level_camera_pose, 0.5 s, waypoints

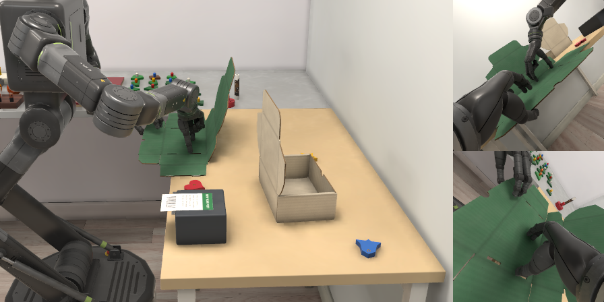R -110 637 1517, 15 99 2, -6 -1 100, 79, tips 15 -2 125, 23 95 125, 6 90 125, -10 40 63, -21 39 57. L -243 640 1634, 61 74 -29, -67 67 32, 48, tips 16 -15 124, 23 -78 125, 6 -78 125, -10 -40 67, -21 -39 60. Base. Camera 1455, 0 40 92, 100 -1 0
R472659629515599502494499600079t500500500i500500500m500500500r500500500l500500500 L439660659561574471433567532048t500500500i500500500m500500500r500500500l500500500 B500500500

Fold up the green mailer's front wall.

R472662629514599501494500600078t500502500m500504500r500501497l500501497 L443648658551575459442566547036t499498500
